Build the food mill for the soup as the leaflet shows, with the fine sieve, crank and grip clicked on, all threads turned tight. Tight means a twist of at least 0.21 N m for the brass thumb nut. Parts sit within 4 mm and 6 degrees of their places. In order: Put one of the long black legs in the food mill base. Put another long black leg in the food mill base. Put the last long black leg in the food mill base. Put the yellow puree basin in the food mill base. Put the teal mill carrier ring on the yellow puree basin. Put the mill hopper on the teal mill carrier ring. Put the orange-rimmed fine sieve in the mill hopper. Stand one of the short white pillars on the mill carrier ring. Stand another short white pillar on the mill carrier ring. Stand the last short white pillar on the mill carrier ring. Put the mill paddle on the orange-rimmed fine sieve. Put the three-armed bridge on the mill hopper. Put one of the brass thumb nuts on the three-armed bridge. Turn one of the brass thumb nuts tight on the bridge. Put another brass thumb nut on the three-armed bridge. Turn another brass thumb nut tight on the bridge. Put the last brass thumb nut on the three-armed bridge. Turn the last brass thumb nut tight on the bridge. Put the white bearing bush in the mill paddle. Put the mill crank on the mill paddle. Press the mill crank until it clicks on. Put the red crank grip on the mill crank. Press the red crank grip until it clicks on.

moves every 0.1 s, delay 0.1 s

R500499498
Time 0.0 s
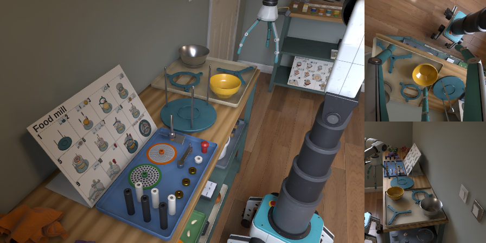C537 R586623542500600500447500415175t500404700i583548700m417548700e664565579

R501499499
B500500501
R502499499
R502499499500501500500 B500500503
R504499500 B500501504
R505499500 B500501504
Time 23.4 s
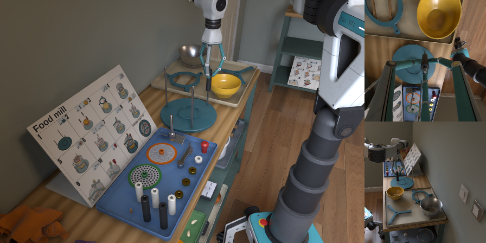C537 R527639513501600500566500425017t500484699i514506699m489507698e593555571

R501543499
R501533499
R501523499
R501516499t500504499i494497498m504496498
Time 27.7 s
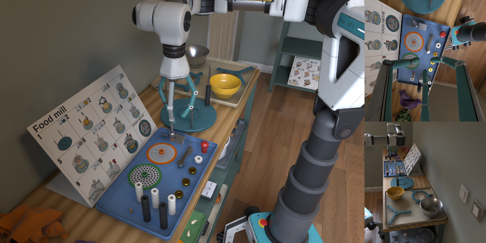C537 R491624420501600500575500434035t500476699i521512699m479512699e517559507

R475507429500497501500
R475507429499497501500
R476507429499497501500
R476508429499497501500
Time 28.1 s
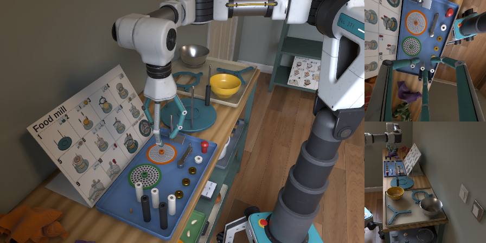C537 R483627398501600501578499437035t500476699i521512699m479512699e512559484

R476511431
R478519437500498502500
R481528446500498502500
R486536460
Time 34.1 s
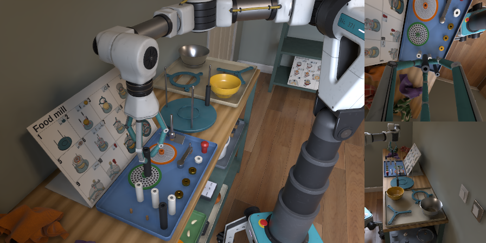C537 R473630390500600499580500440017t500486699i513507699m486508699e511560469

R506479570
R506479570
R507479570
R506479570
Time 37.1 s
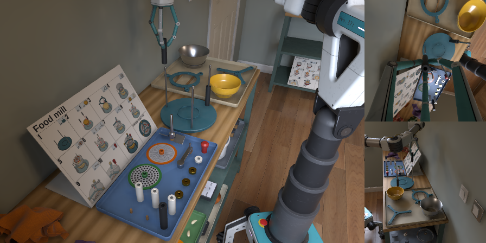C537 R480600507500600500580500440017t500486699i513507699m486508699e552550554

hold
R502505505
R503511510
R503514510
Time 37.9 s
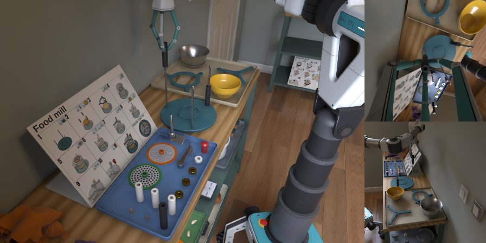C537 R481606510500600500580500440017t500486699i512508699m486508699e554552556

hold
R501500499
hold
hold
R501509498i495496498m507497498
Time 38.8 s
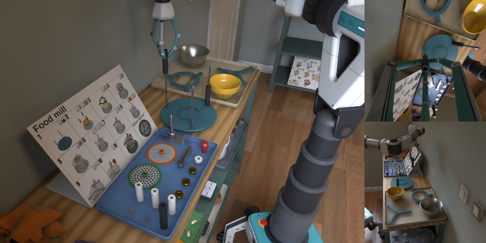C537 R481615510500600500580500440017t500486699i513507699m486508699e555554556

R501561499
R501562499i493497498
R502562499
R502558499
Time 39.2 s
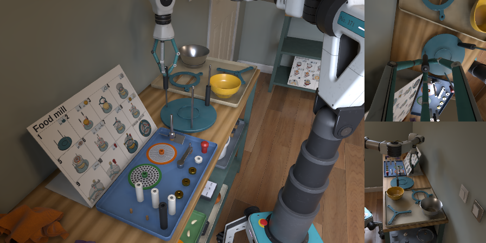C537 R480634510501600500580499440017t500486699i513507699m486508699e556558556

R502553499
R501543499
R501533499
R501523499
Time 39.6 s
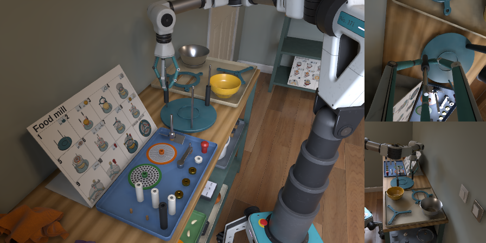C537 R480650510501600500580499440017t500486699i513507699m486508699e555563556

R501515498t500503499i495498498m505497498
R502509499t500501500i498499500m502499500
Rt500499500i501500500m499500500
Rt500499500i501501500m499501500
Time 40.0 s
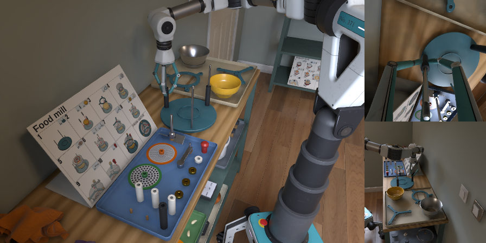C537 R481656510501600500580500440018t500486699i513508700m486509699e555566555

Rt500498500i502501500m498501500
Rt500497500i502501500m498501500
Rt500494500i505503500m495503500
Rt500493500i506504500m495503500
Ri505503500m497502500
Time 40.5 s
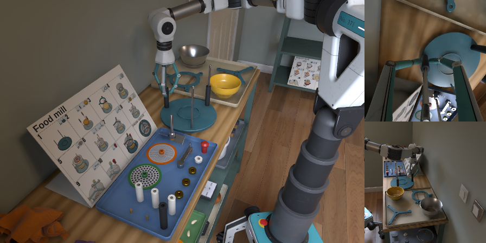C537 R481656510500600500580500440026t500481699i516509700m482510699e555566555

hold
Rt500499500
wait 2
R501488499
R501476499
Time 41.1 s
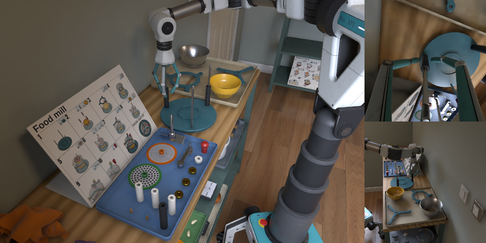C537 R481656510500600500580500440036t500476699i521512700m479512699e555566555

R501458498
R501445498e503481504
R502434498e502480503
R501429496e499479501
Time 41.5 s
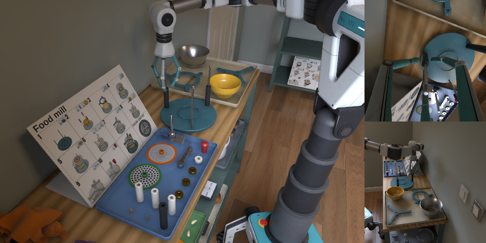C537 R481646510500600500580500440036t500476699i521512700m479512699e556563556

R502431485
R502438471500499500500
R503456452500498500500
R503474438
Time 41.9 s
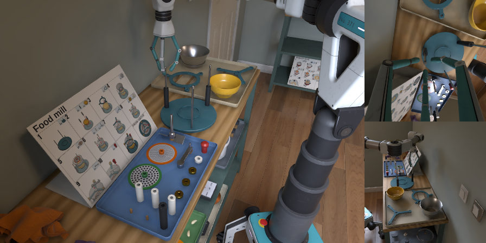C537 R481625507500600500580500440036t500476699i521512700m479512699e555557556

R503491430501497499500
R503501426
R503505425500497500500
R504507424500497500500
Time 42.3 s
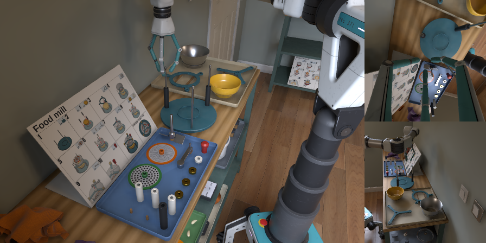C537 R481620487500600500582500442036t500476699i521512700m479512699e544556548

R504507424500497500500e465504462
R504507424500497500500e465503458
R503507424499497500500e466501455
R504507425499497500500e468503453
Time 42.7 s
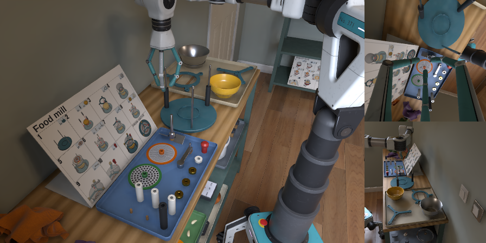C537 R482622463501600501584500445036t500476699i521512700m479512699e532557535

R504508425499497501500
R504507425500497501500
R504508424500497501500
R503508424500497500500
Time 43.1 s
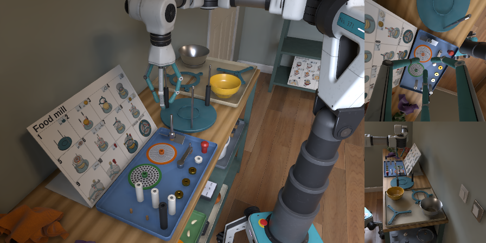C537 R482625440500600500585500448036t500476699i521512700m479512699e522558519

R503508424500497500500
R503507425500497500500
R504507425499497501500
R504507425499497501500
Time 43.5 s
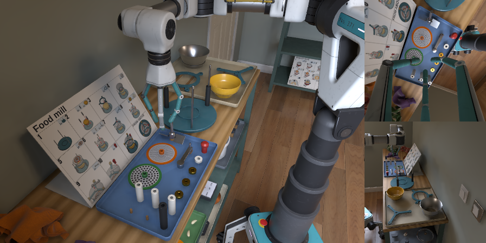C537 R483628417501600501587500451036t500476699i521512700m479512699e514559499

R504508425499497501500
R504508425
R504508424500497500500
R504508425500497501500
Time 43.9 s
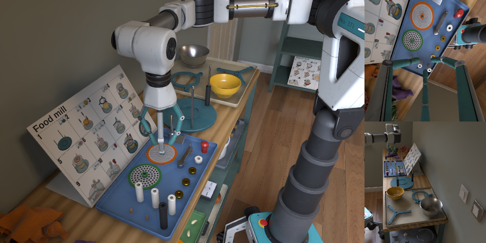C537 R484631393501600500588500453036t500476699i521512700m479512699e511560477

R504513429500497501500
R503519436499497501500
R503526452
R502530468
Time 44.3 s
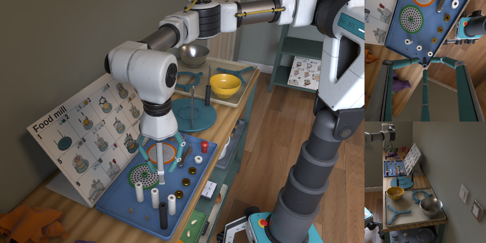C537 R484635371501600501590500456036t500476699i521512700m479512699e514562454

R502528482
R502523492
R501514496
hold
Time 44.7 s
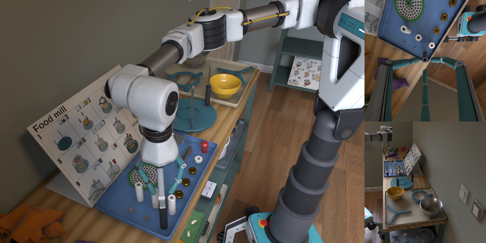C537 R485643363501600500590500457036t500476699i521512700m479512699e516566446

hold
hold
hold
hold
hold
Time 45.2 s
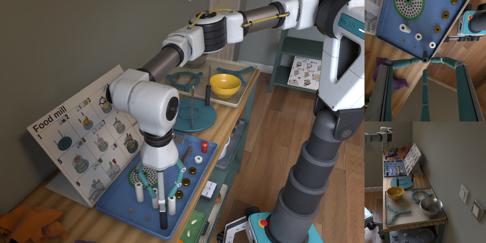C537 R484645362500600500590500457036t500476699i521512700m479512699e516567446

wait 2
R501509500
R501518500
R501528500
R501531500
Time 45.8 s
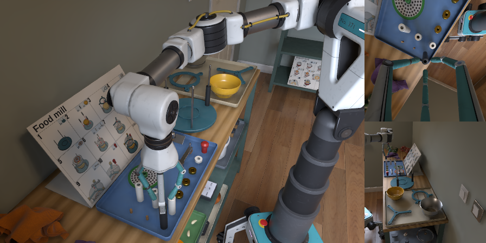C537 R484649362500600500590500457036t500476699i521512700m479512699e517568446

R501529500
R501522499
R501513499
hold
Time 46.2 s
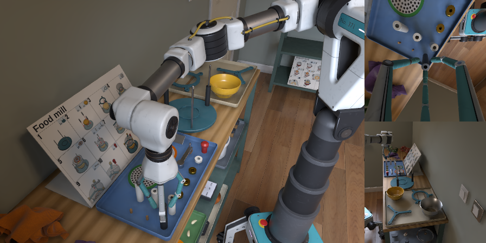C537 R484657363500600500590500457036t500476699i521512700m479512699e518573445

hold
Rt500503500i497498500m502498500
Rt500508500i492495500m507496500
Rt500501500i498499500m501499500
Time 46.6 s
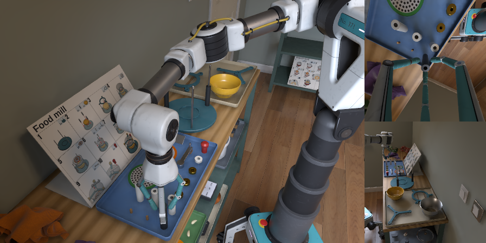C537 R484659363500600500590500457032t500478699i519511700m480511699e518574445

Rt500505498i493496497m507496498
Rt500503500i498499500m502499500
Ri497498501m503498501
Rt500502501i502501501m498501501
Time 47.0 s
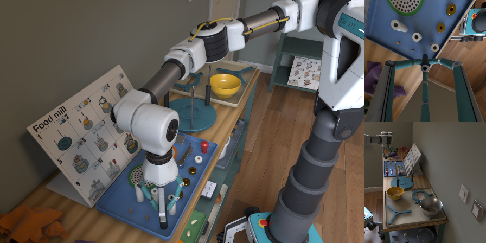C537 R484659362500600500590500457020t500483699i514508699m486508699e518574445

Rt500501499i497498498m503498498
Rt500502499i495497498m505497498
Rt500504499i494496499m506496499
Ri495498499m505498499
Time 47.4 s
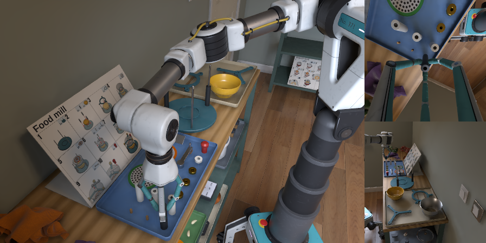C537 R484659363500600500590500457018t500484699i513507699m486507699e518574445

hold
Rt500504499i494497498m506497498
hold
Rm506496498
R501498500
R501488499t500504499i493496498
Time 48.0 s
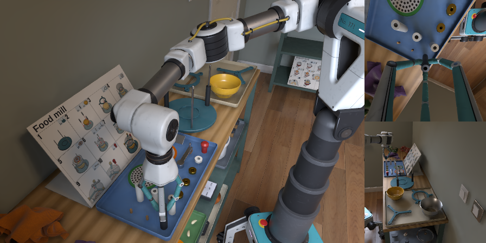C537 R484659363500600500590500457018t500485699i513507699m487508699e518574445

R502476500m507496498
R502458503
R504445509t500505499
R506438522t500505498
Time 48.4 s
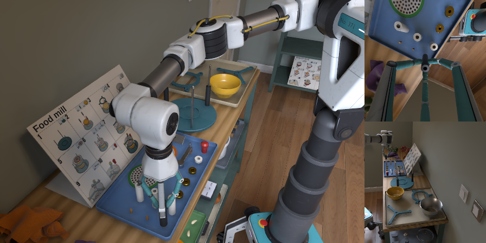C537 R484653363500600500590500457017t500485699i513507699m487507699e517571446

R510440535i493496497
R513449550m508496497
R515458560t500505499i492496497m508495497
R516466567
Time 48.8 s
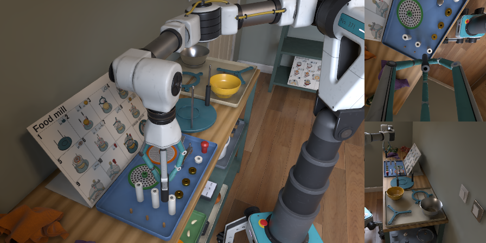C537 R486635372500600499590500457017t500485699i513507699m487507699e513562458

R517470570
R517472571t500506498
R518472571
R518473571
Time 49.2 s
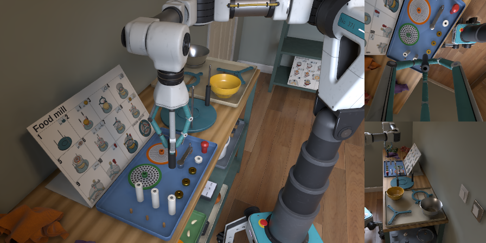C537 R491625393499600499590500457017t500485699i513507699m487507699e511558481

R518473570
R518473570
R517473570
R518473570
